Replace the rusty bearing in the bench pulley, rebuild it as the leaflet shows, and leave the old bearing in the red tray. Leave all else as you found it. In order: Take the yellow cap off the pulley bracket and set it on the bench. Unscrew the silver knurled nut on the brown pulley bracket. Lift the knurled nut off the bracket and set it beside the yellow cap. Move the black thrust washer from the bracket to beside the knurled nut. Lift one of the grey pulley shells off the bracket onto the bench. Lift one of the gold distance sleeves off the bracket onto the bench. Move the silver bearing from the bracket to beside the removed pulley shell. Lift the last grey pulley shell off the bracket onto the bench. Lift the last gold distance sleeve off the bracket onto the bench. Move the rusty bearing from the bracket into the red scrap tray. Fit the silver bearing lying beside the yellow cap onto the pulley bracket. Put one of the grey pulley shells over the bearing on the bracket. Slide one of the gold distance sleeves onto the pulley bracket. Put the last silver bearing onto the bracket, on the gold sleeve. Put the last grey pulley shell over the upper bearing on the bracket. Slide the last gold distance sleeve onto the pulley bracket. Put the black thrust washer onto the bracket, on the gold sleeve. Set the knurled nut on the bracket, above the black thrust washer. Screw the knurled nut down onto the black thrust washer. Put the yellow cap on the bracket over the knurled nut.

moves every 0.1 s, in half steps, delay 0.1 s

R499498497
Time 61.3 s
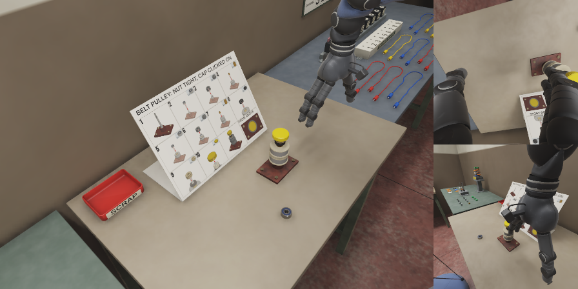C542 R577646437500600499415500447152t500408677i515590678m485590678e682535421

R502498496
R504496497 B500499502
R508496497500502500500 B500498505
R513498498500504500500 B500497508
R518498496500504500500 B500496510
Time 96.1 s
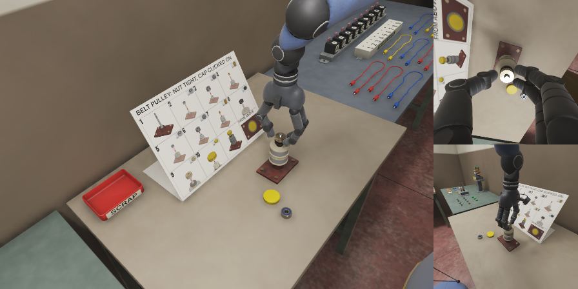C542 R538653418500600500582499443032t500472676i515526678m485527678e637539455

R501496499499598501500e504512507
R501498499499598501500
R501498499500598500500e504512507
R502500496500600500500
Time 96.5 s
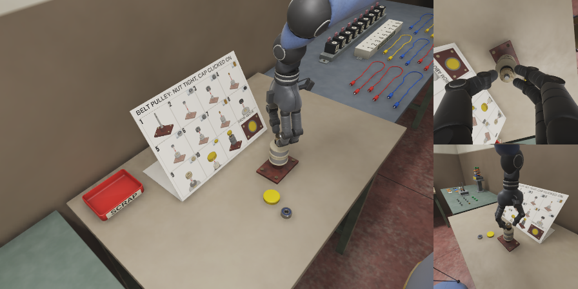C542 R539653419500600500525500403032t500472676i515526678m485527678e638541456

R502496496500600500500e503510506
R502496496499598501500
R502496496499598501500e504510507
R502500496500598500500
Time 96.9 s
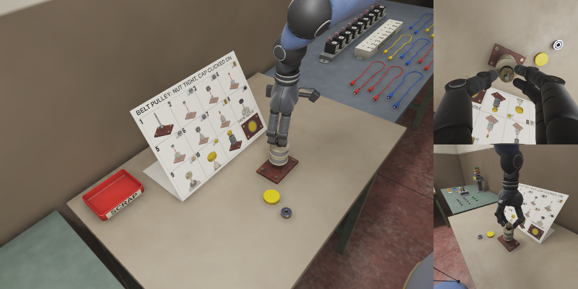C542 R539653418500600500455500411032t500472676i515526678m485527678e638543457

R502498496500598500500e503510506
R502498496499598501500
R502496496499598501500e505512506
R502498496500598500500t500501500i500499500m500498500
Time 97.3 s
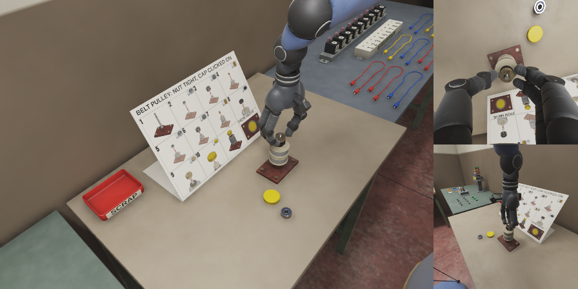C542 R539653418500600500407500462032t500472676i515526678m485527678e638544458

R500498494500588500500t500510500i500490500m500495500e502484490
R500498494500574500500t500505500e506474486
R500494494500548500500t500505500i500495500m500495500
Rt500499500i500501500m500495500
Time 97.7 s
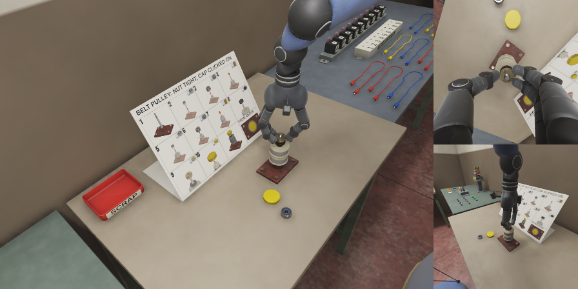C542 R540654418500600500403500524023t500477677i515521678m485523678e638541456

Rt500505499i500496499m500497499
Rt500510496i500492497m500493497
Rt500513496i500489497m500492497
R501498499500482500500t500511496i500490497
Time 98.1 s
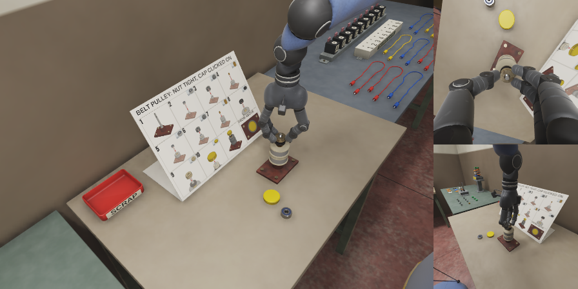C542 R539653418500600500405500533021t500478677i515521678m485522678e637541456

R500496500500458500500t500511496e508500500
R500496500500432500500t500511496m500492497
R500496500501414501500t500513495i500489496m500491497e506496497
R500496500501404499500t500515494i500488495m500489496
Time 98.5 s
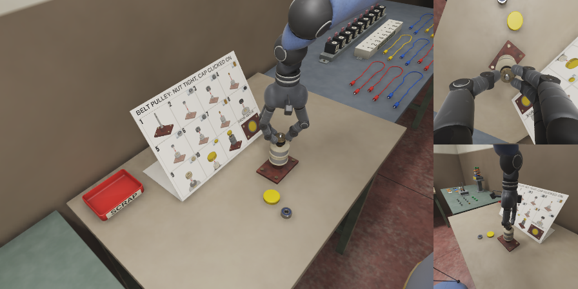C542 R540653418500600500400500506019t500479676i515520678m485521678e638541456

R499496499501400499500i500487495e502492496
R499496499500402500500t500515494
R499496499501402501500e506496497
R499496499503402500500
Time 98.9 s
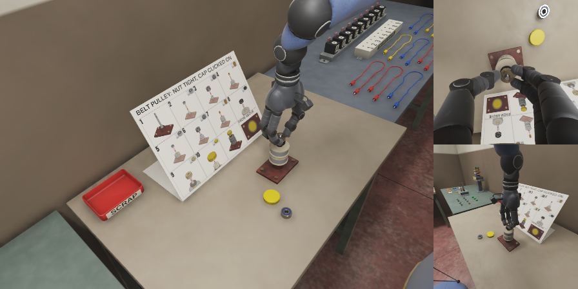C542 R539653418500600500420500440019t500479676i515520678m485521678e638539455

R497496497501400499500e500490494
R497496497501402499500
R499496496500402500500e503496497
R499496496500400500500
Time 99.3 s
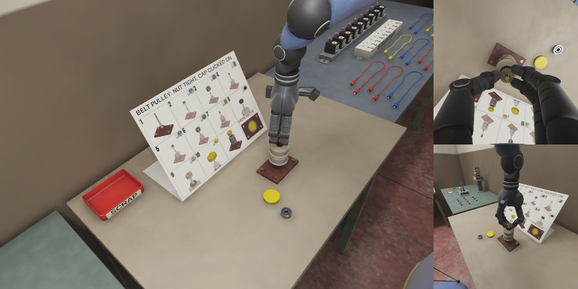C542 R539653419500600500479500402019t500479676i515519678m485521678e638537454

R499496496500402500500e502494496
R499496496503402500500
R500496494503402500500e502492493
R500496494501402499500
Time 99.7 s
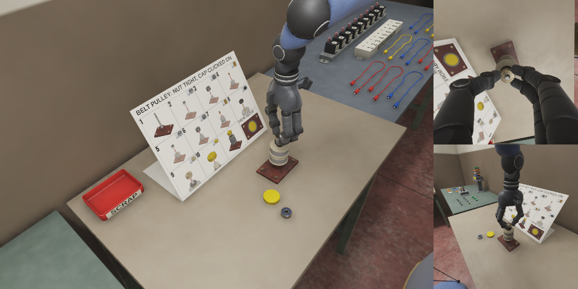C542 R539653419500600500549500413019t500479676i515519678m485521678e638535453

R500496494500402500500e502494496
R500496494500402500500
R502496493500402500500e502494496
R502496493501402499500
